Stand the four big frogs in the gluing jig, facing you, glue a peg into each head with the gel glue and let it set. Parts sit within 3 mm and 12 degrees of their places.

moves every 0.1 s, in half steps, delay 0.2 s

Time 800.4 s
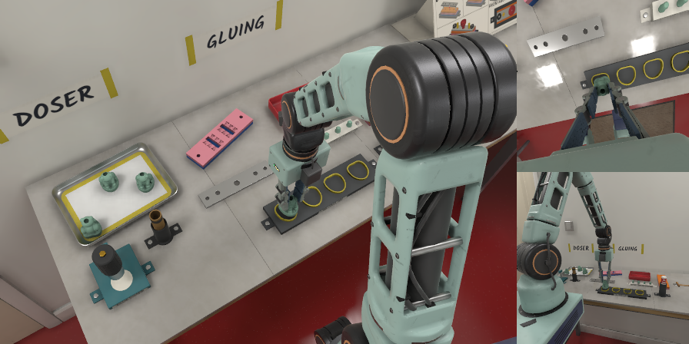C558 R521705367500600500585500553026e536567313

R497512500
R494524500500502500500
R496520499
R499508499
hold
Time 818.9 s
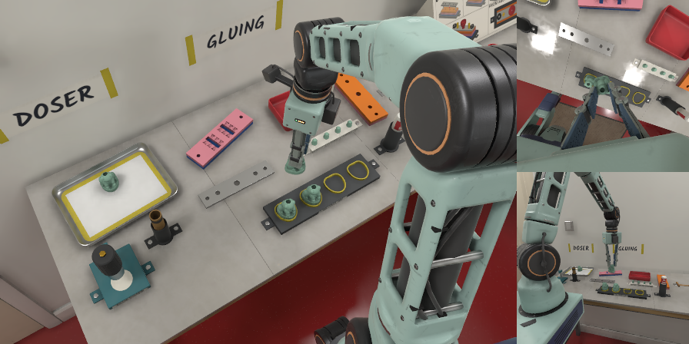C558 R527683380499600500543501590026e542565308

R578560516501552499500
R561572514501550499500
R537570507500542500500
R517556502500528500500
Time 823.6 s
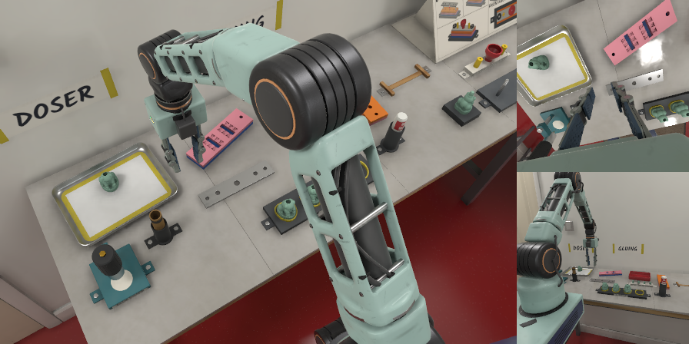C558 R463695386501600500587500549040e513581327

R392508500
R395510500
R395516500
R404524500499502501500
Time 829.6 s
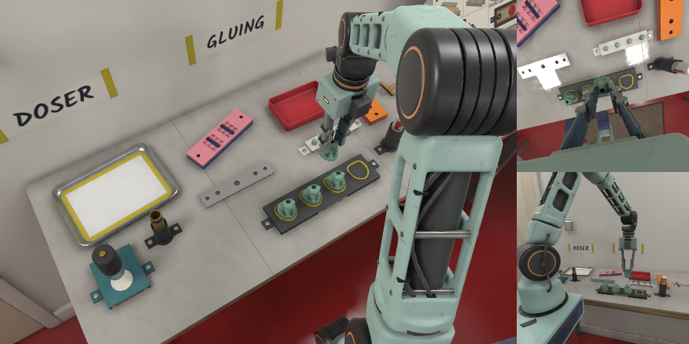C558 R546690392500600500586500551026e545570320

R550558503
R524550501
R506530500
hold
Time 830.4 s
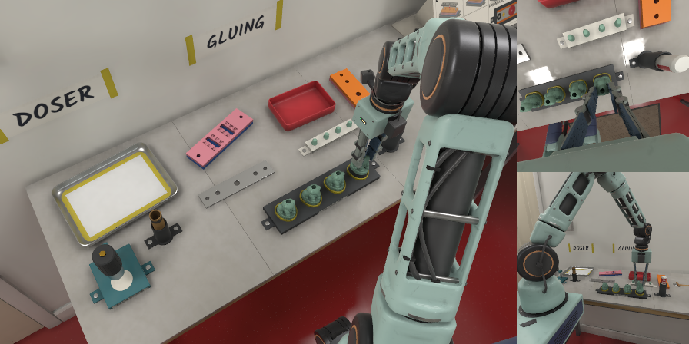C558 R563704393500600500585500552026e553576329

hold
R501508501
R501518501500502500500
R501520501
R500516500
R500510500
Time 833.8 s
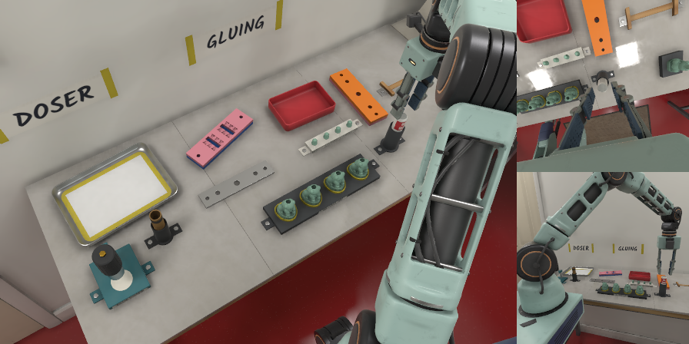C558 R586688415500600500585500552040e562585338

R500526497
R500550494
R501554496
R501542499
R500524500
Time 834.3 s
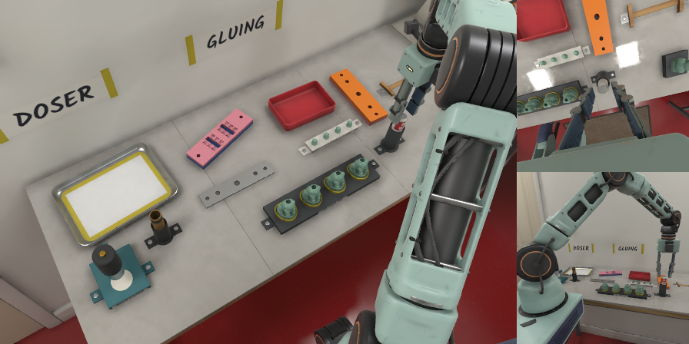C558 R586693415500600500585500552040e562587339

hold
hold
R500500500500500500480
R500500500
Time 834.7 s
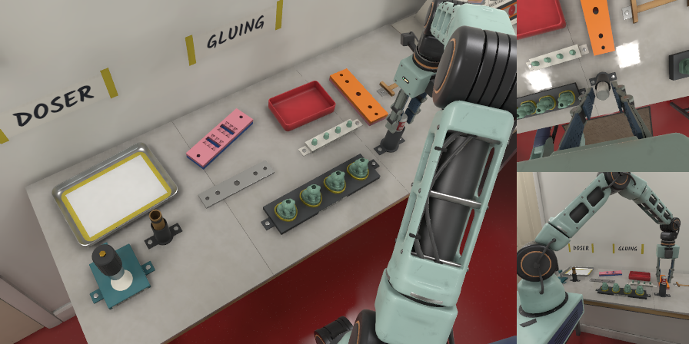C558 R586699415500600500585500552040e563588341

hold
hold
hold
hold
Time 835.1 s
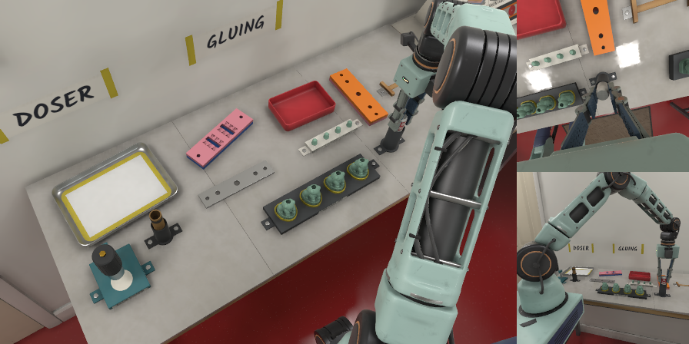C558 R586699415500600500585500552025e563588341

R500500500500500500493
R500500500500500500504
hold
hold
hold
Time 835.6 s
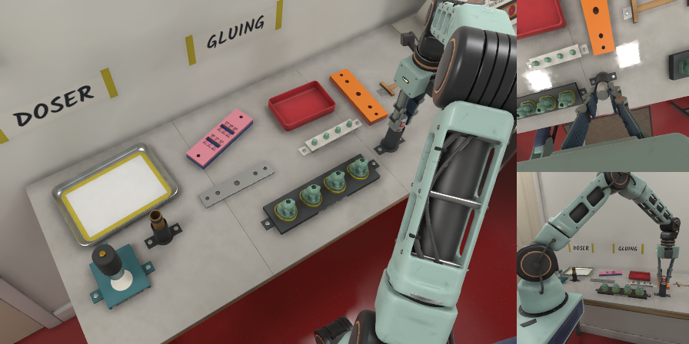C558 R586699415500600500585500552024e563588341

hold
R500466500
R500434500
R500418500
R497424497
R484442488
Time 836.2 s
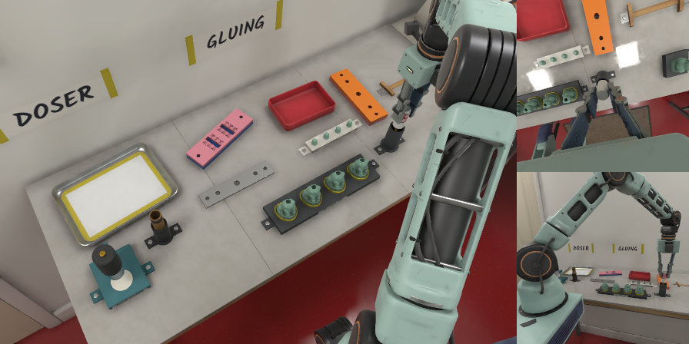C558 R586690415500600500585500552024e562586338

R465460476
R441474458
R420482442
R410488435
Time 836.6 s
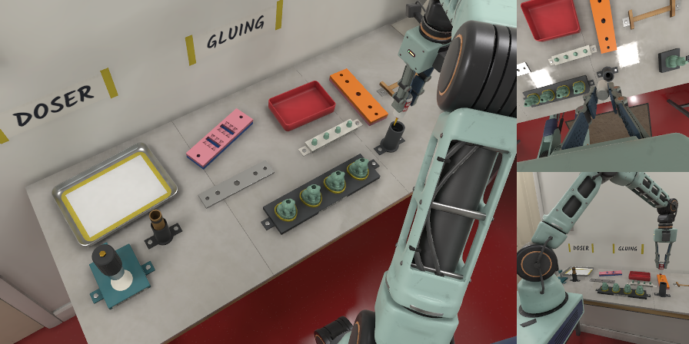C558 R581678411500600500585499552024e559580332

R410492435
R410496435
R409498433
R412500433
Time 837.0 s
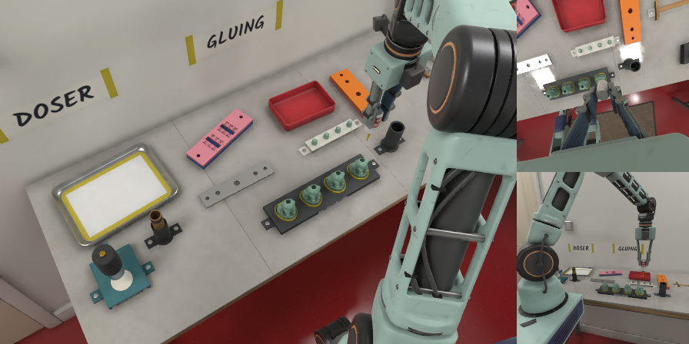C558 R561676397501600501585499552024e551570319

R412502433
R410504435
R410506435
R413512435
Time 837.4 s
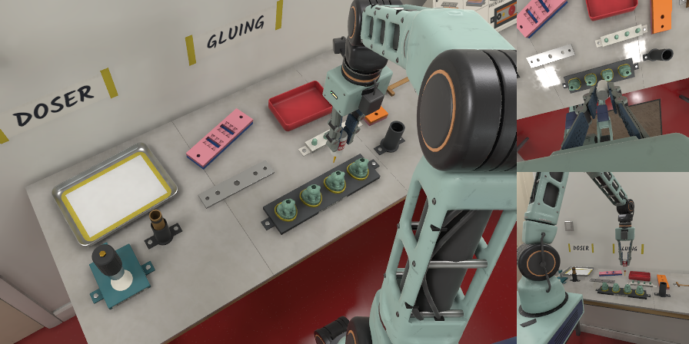C558 R541676382501600501585499552024e544564307

R416520437
R438528455
R461534471
R483524486
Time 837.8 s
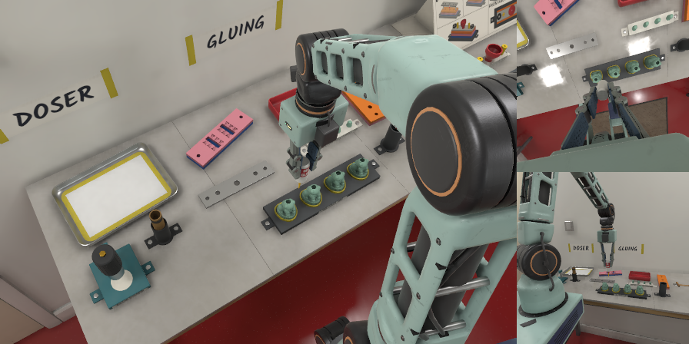C558 R523680369501600501585499552024e540562298

R496510496499500501500
R500502500
hold
hold
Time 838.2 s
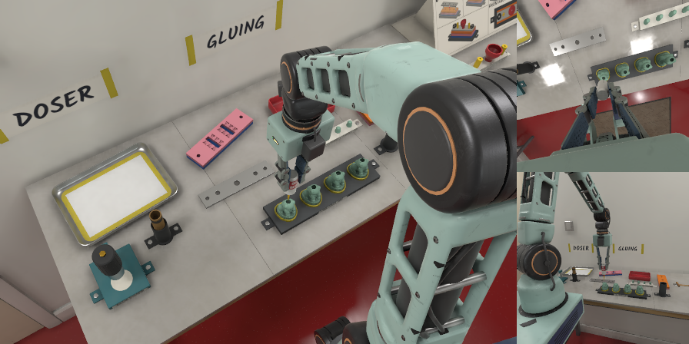C558 R519684366500600500585500552024e539562299

hold
R502510504
R504520507
R503524506
R501522501
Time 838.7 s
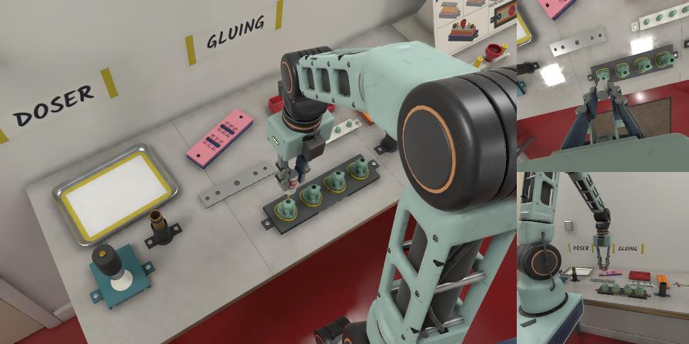C558 R520685367500600500585500552024e539562300

R500514500
R500506500
R500502500
hold
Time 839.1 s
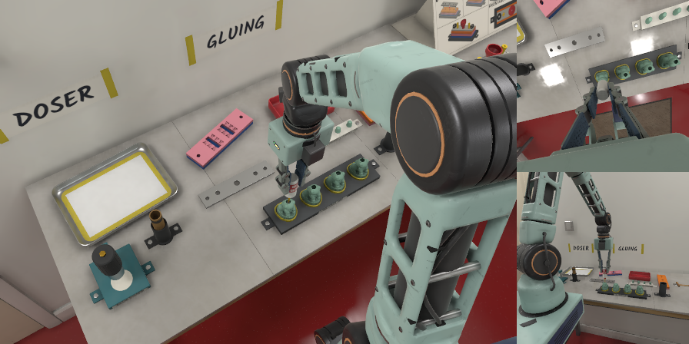C558 R520689368500600500585500552024e539563303

hold
hold
R500480500
R503462503
R516464509
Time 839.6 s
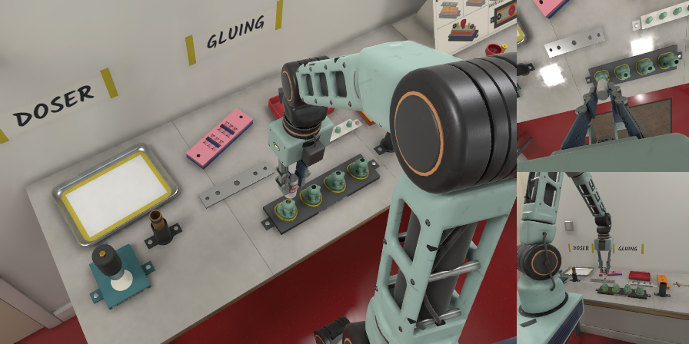C558 R520689367500600500585500552024e539563303

R530480517
R548494531
R559500536
R549510530
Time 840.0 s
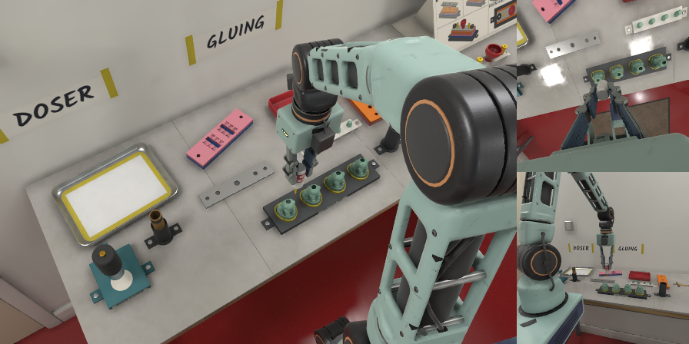C558 R525683370500600500585500552024e540562300

R533518520
R516528512
R504530504
R500520500
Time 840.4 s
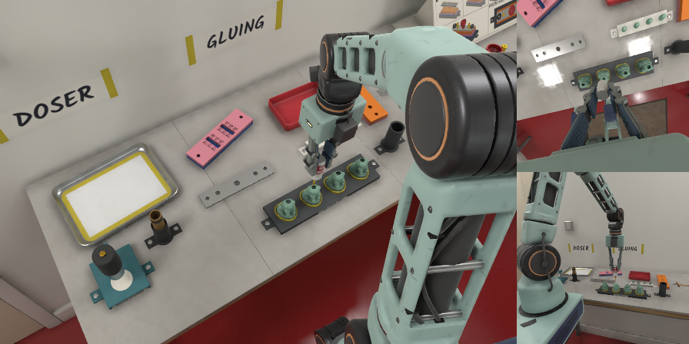C558 R534686376500600500585500552024e542564306

R500508500
hold
hold
hold
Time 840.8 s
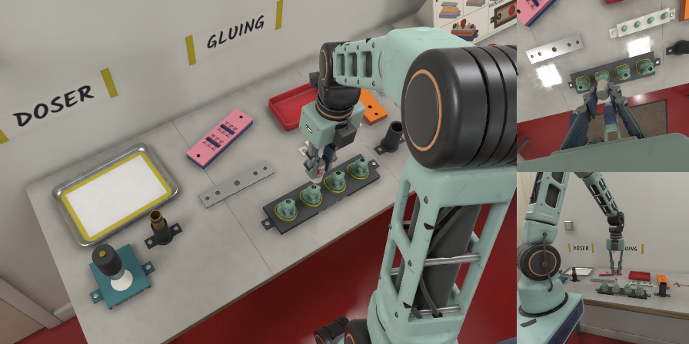C558 R534690376500600500585500552024e542565308

R500480500
R504462501
R514464508
R529480519
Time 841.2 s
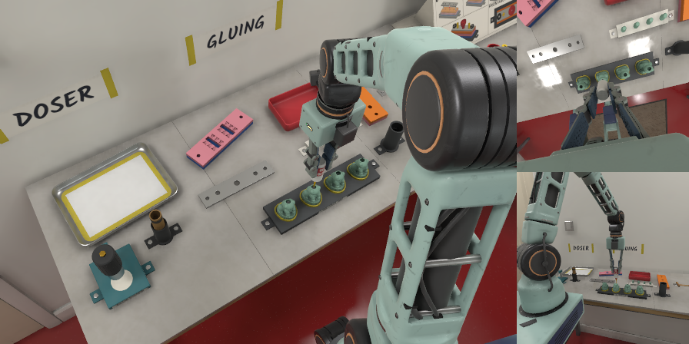C558 R534687376500600500585500552024e542564308

R548492531
R559500536
R552510532
R533520520
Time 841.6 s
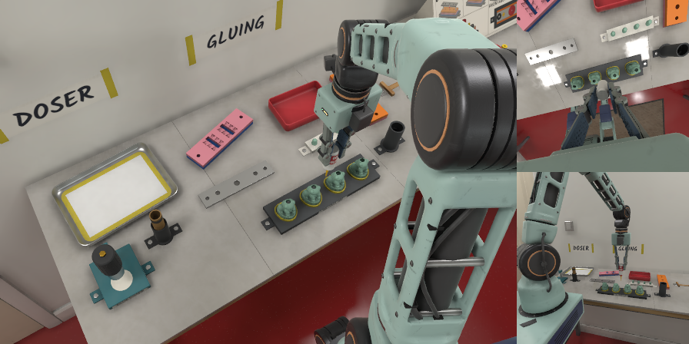C558 R542683381500600500585500552024e543564307

R516526509
R504528504
R500520500
R500510500
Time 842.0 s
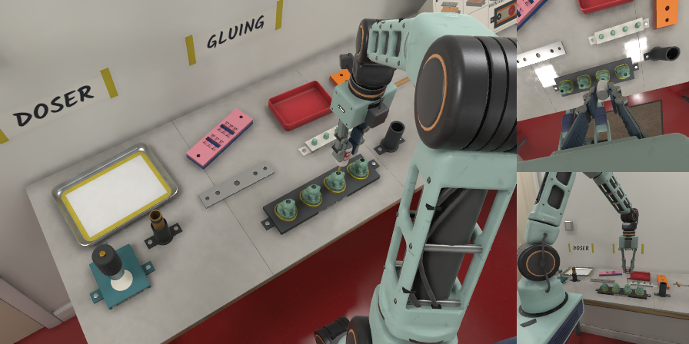C558 R549687385500600500585500552024e546567313

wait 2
R500500500
hold
R500496500
R500480500
R504464501
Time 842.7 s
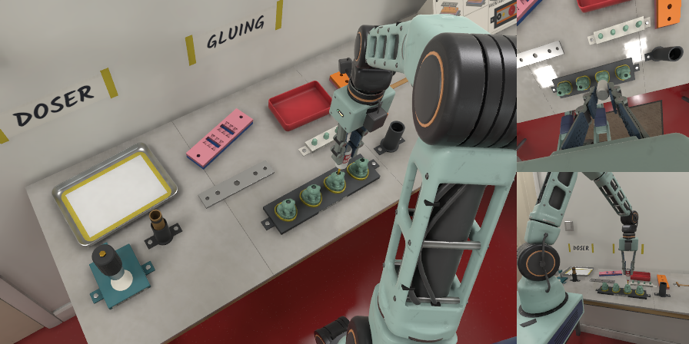C558 R549689385500600500585500552024e546567315

R516468509
R532480519
R549492530
R558500535
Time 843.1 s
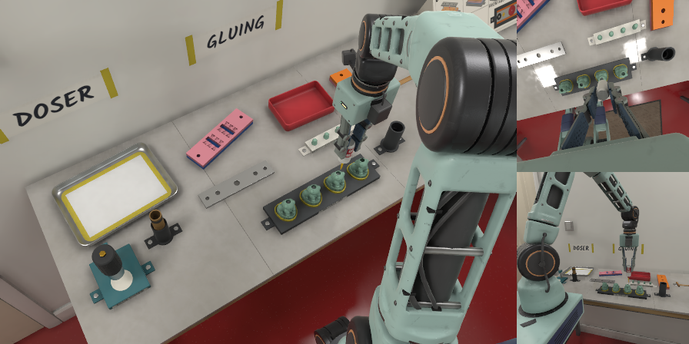C558 R550684386500600500585500552024e546566313

R550512531e525516529
R533520520
R517526511
R504528504
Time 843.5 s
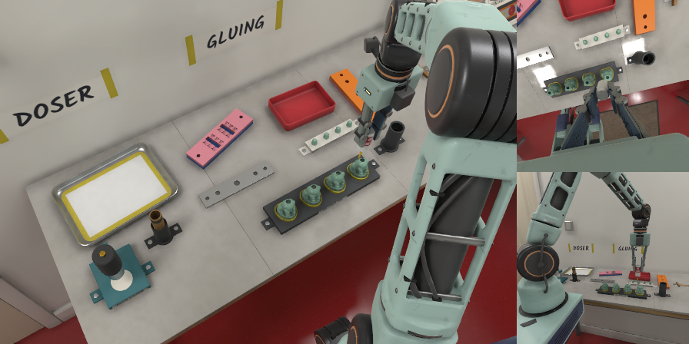C558 R561684392500600499585501552024e550569318

R500520500
R499510499
hold
hold
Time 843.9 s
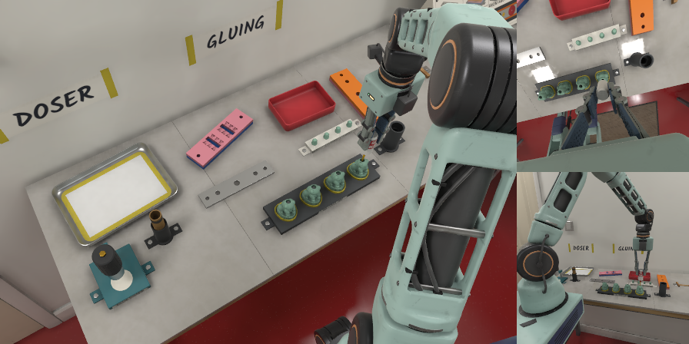C558 R563689394500600500585500552024e552571322

hold
hold
R503476503
R509452508
R528450526
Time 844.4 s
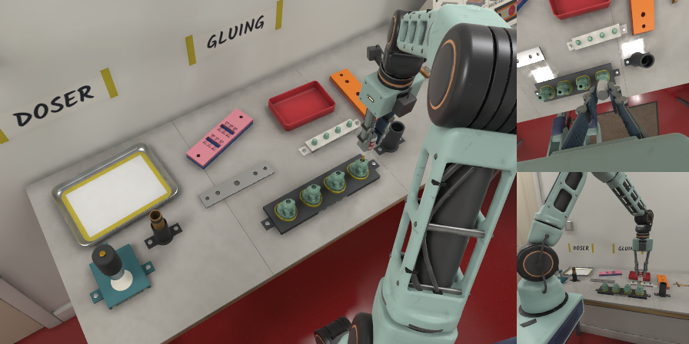C558 R563689394500600499585500552024e552571322

R548464545
R567482560
R574494567
R571504564503500500500
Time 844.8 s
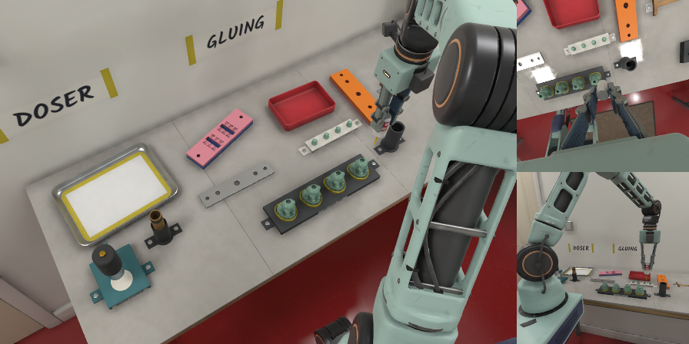C558 R571679401500600499585500552024e553572322

R560512556
R536524534
R516534515
R504544504
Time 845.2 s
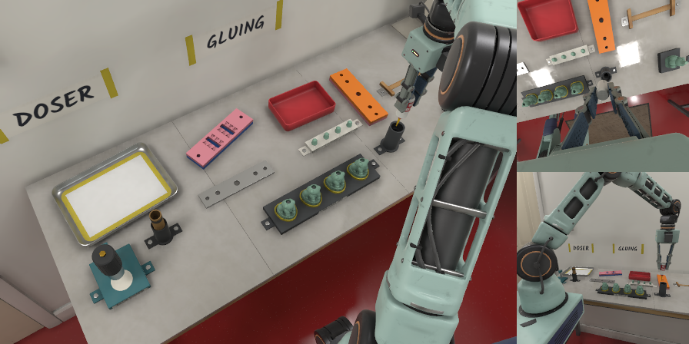C558 R585681414499600499585501552024e561581334

R500546500
R499532499
R500510500
hold
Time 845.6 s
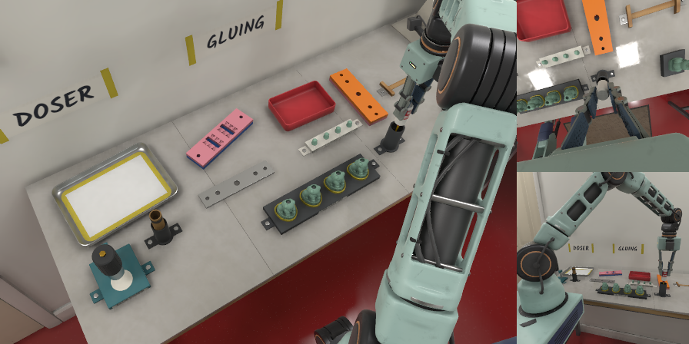C558 R586690415500600500585500552024e562585338

R500500500
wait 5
R500506500
R500512500
R501514501
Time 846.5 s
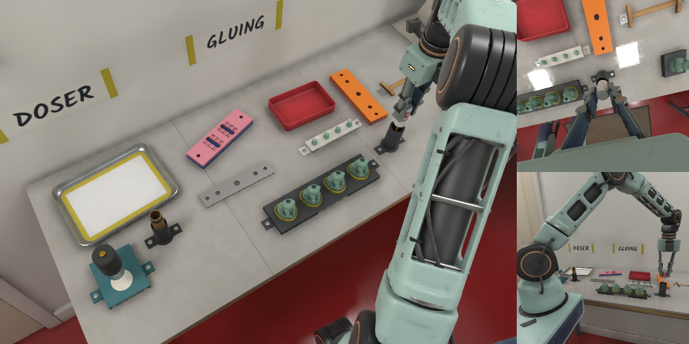C558 R586691415500600500585500552024e562585338

R501514501
R500516500
R499520499
R500522500
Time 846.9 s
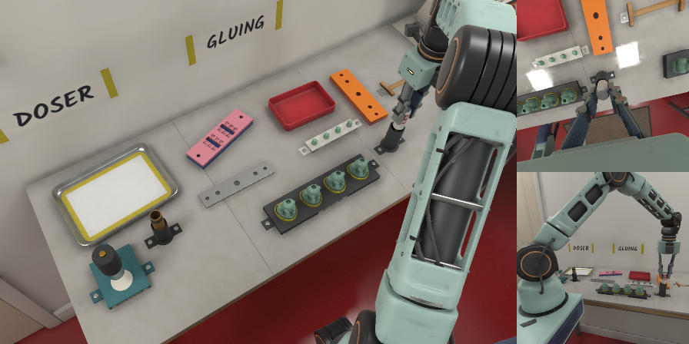C558 R586694415500600500585500552024e563587339

R501522501
R500516500
R500508500
R500504500
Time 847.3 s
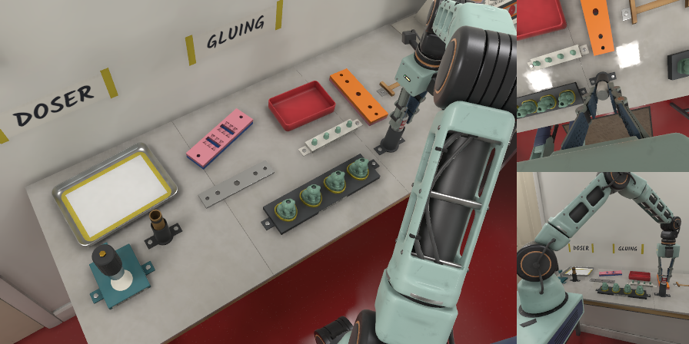C558 R586698415500600500585500552024e563588340

hold
hold
R500500500500500500515
hold
hold
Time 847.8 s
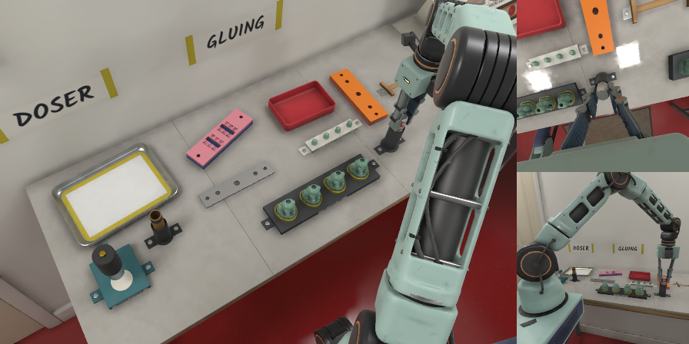C558 R586699415500600500585500552024e563588341

hold
hold
hold
R500472500
R499446501
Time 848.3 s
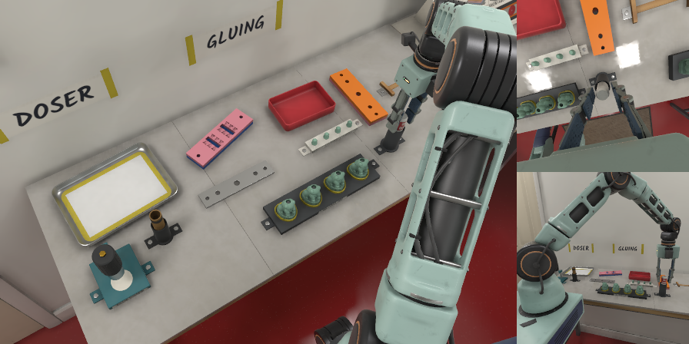C558 R586699415500600500585500552040e563588341

R487442507
R471456516500500500484
R441476530
R419490545
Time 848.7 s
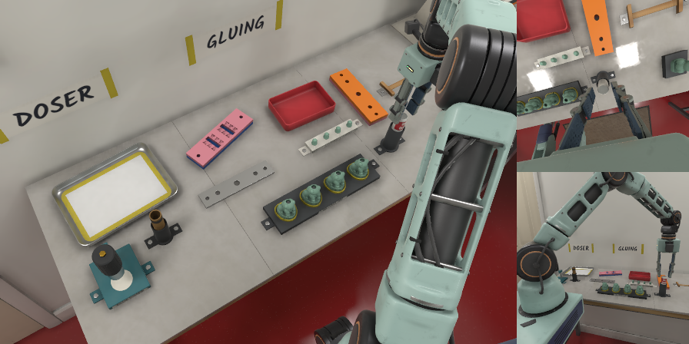C558 R585690415500600501585500552040e562586338

R416514545
R428540539
R448570528
R465592519
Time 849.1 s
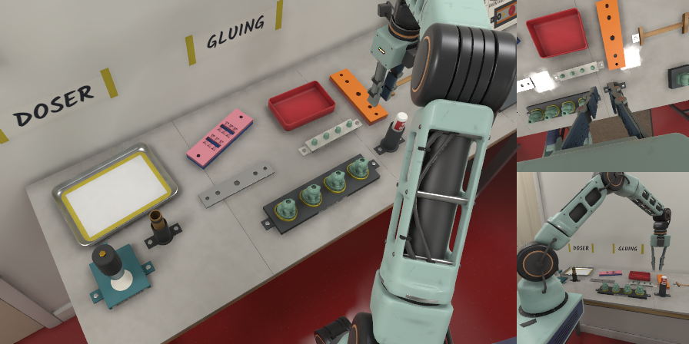C558 R570688424500600500585500552024e555588342

R483584509
R494564503
R500534500
hold
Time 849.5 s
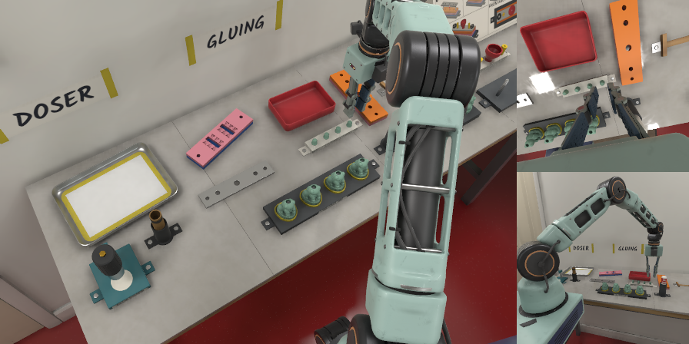C558 R562705428500600500585500552024e552597350

R500500500500500500500
hold
hold
hold
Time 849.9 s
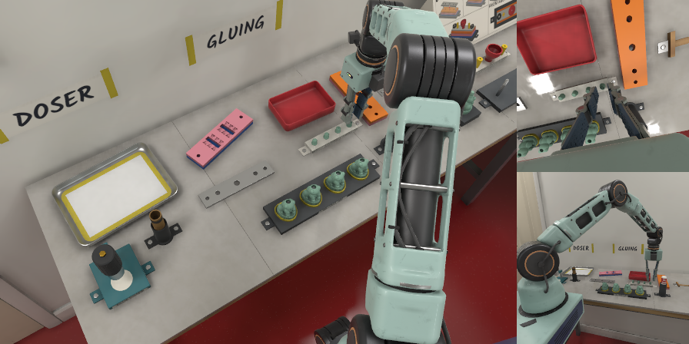C558 R562710428500600500585500552024e553599351

hold
R499514499
R500528497
R500530497
R500520500
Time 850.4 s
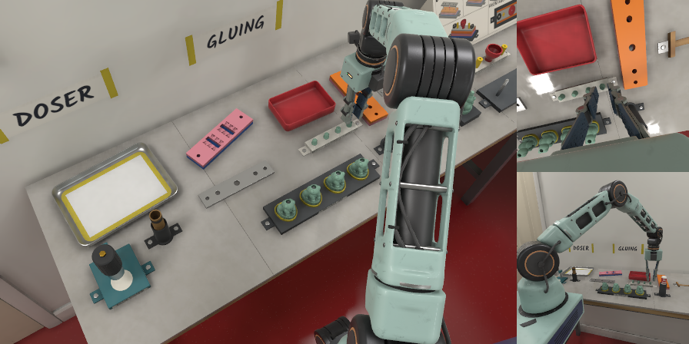C558 R562711428500600500585500552024e553599352

R499510501
hold
R500500500
R501498499500500500483
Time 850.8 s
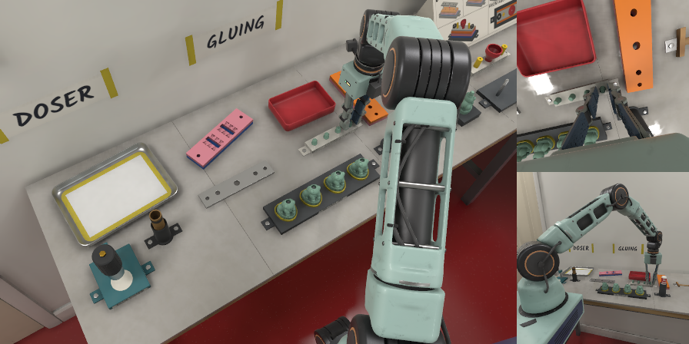C558 R562716428500600500585500552024e553602353

hold
R500500500
hold
hold
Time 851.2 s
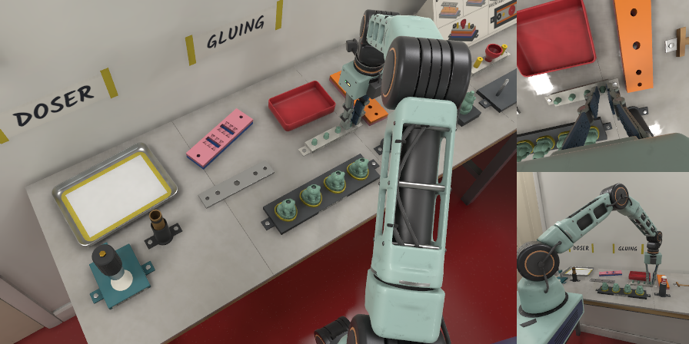C558 R562715428500600500585500552014e553601353

hold
hold
hold
R497470497
R493438490
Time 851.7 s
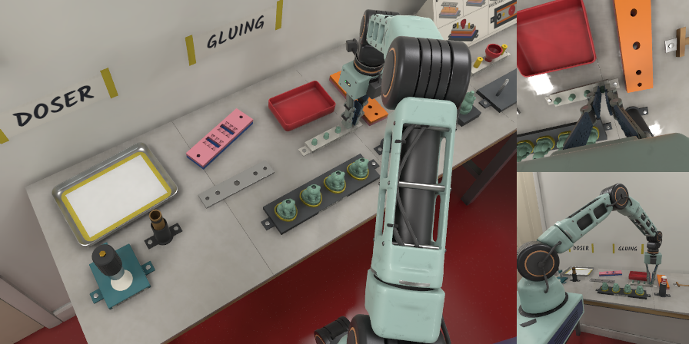C558 R562715428500600500585500552011e553601353

R478422471
R463430449
R450444431
R441460417
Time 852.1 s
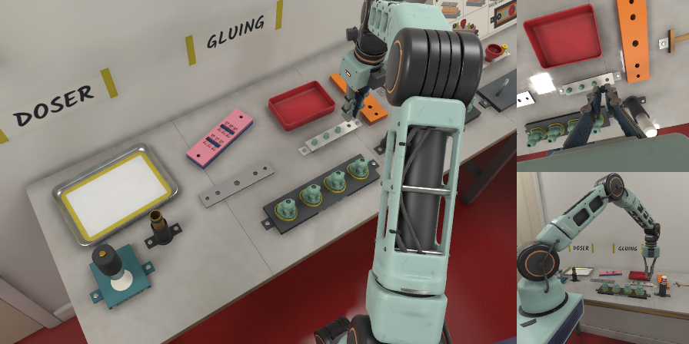C558 R558703424500600501585499552011e551594348

R436478410
R435488409
R434494407
R434498407
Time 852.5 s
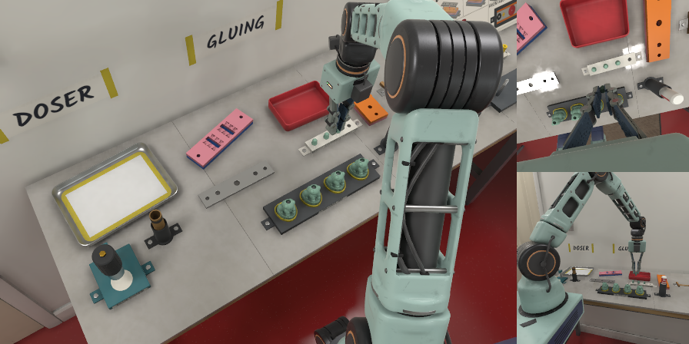C558 R545695406500600501585499552011e545579333

R435500409
R435502409
R437506413
R441508420497500500500
